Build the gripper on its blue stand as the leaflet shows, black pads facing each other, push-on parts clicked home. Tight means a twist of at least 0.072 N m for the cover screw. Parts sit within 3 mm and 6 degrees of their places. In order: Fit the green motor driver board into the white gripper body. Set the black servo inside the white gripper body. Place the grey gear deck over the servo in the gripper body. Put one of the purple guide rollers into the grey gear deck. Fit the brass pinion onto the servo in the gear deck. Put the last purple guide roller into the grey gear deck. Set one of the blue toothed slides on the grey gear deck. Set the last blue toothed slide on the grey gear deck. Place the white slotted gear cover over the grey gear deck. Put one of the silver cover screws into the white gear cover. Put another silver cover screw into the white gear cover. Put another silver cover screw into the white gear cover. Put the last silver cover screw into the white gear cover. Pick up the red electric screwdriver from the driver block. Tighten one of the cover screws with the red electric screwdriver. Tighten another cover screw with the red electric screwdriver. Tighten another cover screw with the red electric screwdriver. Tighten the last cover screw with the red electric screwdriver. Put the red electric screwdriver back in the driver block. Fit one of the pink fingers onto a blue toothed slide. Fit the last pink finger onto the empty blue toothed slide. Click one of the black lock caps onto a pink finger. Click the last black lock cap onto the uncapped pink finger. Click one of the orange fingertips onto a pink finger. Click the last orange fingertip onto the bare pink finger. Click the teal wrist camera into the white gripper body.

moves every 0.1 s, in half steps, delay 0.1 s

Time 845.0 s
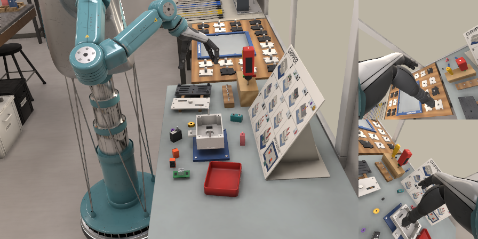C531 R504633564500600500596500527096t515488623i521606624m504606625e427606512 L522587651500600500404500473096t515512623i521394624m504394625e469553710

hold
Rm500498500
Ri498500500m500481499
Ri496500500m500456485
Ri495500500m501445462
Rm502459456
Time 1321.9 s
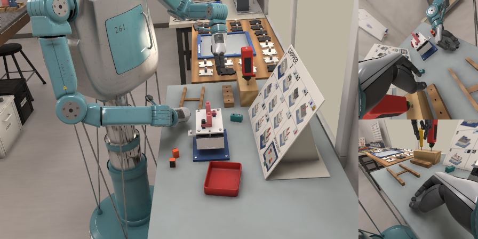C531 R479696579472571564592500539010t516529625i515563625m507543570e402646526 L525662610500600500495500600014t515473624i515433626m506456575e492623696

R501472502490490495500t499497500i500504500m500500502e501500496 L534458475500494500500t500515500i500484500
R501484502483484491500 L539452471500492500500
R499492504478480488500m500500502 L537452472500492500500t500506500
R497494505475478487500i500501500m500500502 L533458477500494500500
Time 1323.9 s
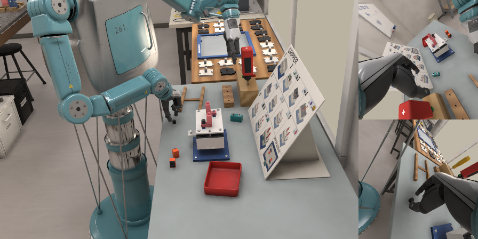C531 R477693581500600500553500585015t516526625i515568625m507543574e407644520 L536647601500600500487500599037t515489624i515418626m506456575e505623685

hold
hold
R502512501
R505524503
R503524503
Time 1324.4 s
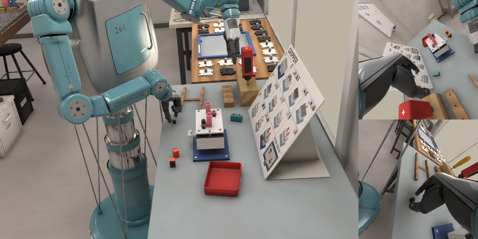C531 R477694581500600500553500585015t516526625i515568625m507543574e407644520 L536647601500600500487500599037t515489624i515418626m506456575e505623685

R500516500
hold
R500502500
hold
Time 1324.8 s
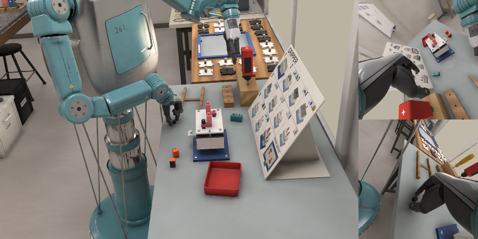C531 R478697581500600500553500585015t516526625i515568625m507543574e407644521 L536647601500600500487500599037t515489624i515418626m506456575e505623685

hold
Rt499500500
R500500500t499504500i499498500
Rt500506500i500495500
Rt500506500
Rt500505500i500495500
Rt500505500i500495500
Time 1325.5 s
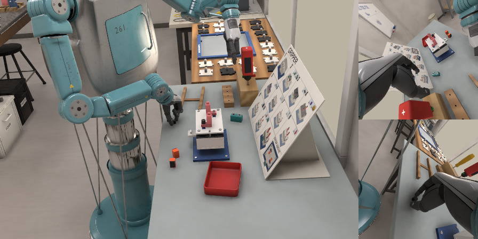C531 R478697581500600500553500585006t515531625i515563625m507543574e407645521 L536647601500600500487500599037t515489624i515418626m506456575e505623685

Rt500505500i501495500
Rt500506500i501494500
R499500498t500502499i500498499
Rt500504498i500496498m500500499
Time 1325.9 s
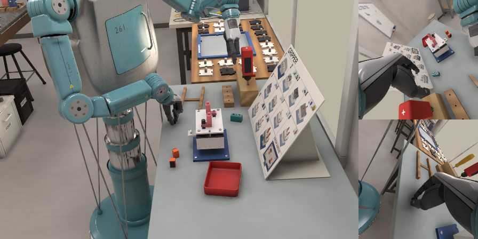C531 R478697581500600500553500585002t515534625i516560626m507543574e407644521 L536647601500600500487500599037t515489624i515418626m506456575e505623685

Rm500500497
hold
Rm500500497
hold
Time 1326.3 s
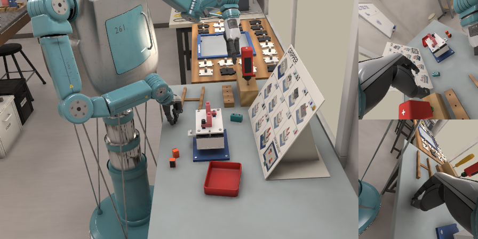C531 R478697581500600500553500585002t515534624i516559625m507544571e407644521 L536647601500600500487500599037t515489624i515418626m506456575e505623685

R501496502
R501480502
R504462499499498498500
R512456490499496498500
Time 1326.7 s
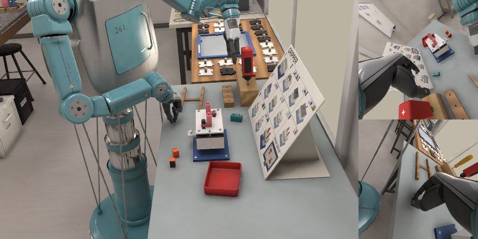C531 R478693581500600500553500585002t515534624i516559625m507544570e407644520 L536647602500600500487500599037t515489624i515418626m506456575e505623685

R521456481500494500500
R537448470498490501500
R550440459498488499500
R557430453499486498500
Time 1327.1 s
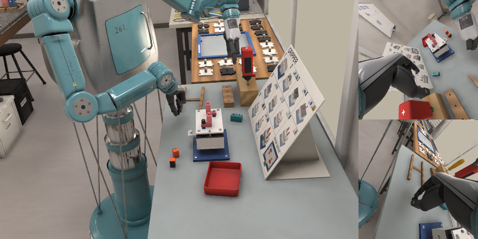C531 R485682575501600499547500588002t515534624i516559625m507544570e416640515 L536647601500600500487500599037t515489624i515418626m506456575e505623685

R558424451499484498500
R558420451500482500500
R558420451500482500500
R557418453500480500500
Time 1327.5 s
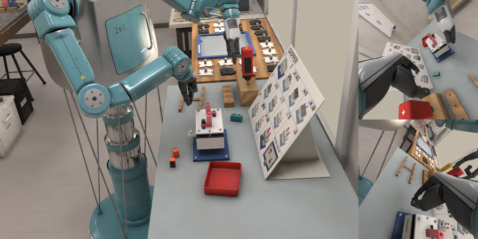C531 R496667565502600499537500593002t515534624i516559625m507544570e426634510 L536647601500600500487500599037t515489624i515418626m506456575e505623685

R555420454498480501500
R552432457498482501500
R546446461501484502500
R541466464501486502500
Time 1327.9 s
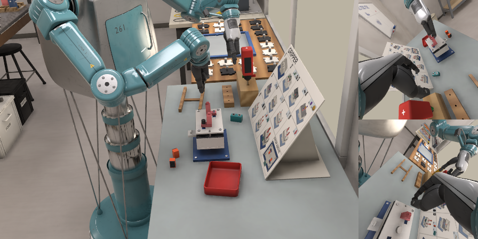C531 R508650554502600499522500597002t515534624i516559625m507544570e442621506 L536647602500600500487500599037t515489624i515418626m506456575e505623685

R537488470500488500500
R528520477500488500500
R520548483500486500500
R512562490501484502500
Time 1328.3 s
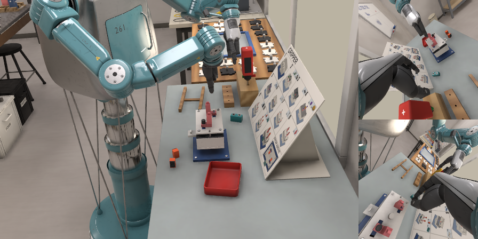C531 R514653549501600500513500599002t515534624i516559625m507544570e447617508 L536647601500600500487500599037t515489624i515418626m506456575e505623685

R506564494501484502500
R503552497498488501500
R500538500t501504499i500497499m500500499
R500520500500498500500
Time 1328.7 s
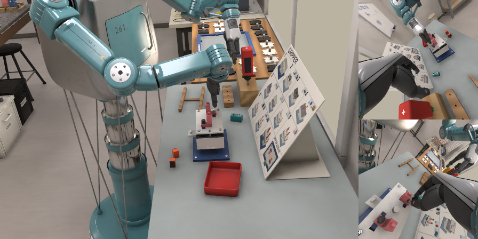C531 R515664548500600500504500600002t515534624i516559625m507544570e449618511 L536647602500600500487500599037t515489624i515418626m506456575e505623685

hold
R500500500
hold
hold
R497502497499500502500
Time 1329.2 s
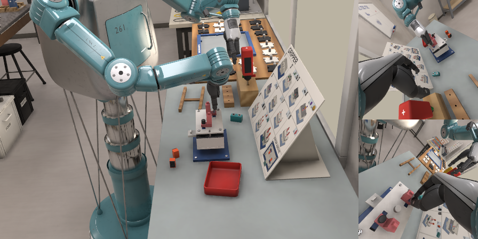C531 R515665548500600500503500600002t515534624i516559625m507544569e449618512 L536647601500600500487500599037t515489624i515418626m506456575e505623685

R494504495500500506500
hold
hold
hold
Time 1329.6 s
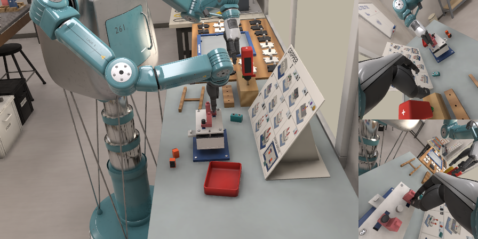C531 R514666547497600500503500600002t515534624i516559625m507544569e449618512 L536647601500600500487500599037t515489624i515418626m506456575e505623685

R500502500503500503500
R500504500506500505500
hold
hold
